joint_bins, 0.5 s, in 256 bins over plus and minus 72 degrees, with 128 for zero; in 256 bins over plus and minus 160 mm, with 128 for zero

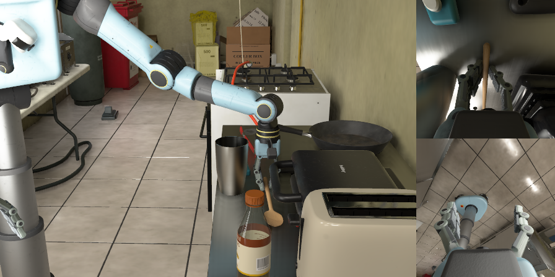R joints 30 0 85 0 -115 0, 516 -242 129, 0 0 -100, 0 -100 0, 104. L joints 39 28 37 22 -80 114, 514 532 9, 0 0 -100, 68 73 0, 12. Torso joints 634. Camera 1409 -477 622, -71 62 -33, 66 75 -1

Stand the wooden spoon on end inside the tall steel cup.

128 128 129 128 128 128 255 125 129 137 130 123 131 0 128
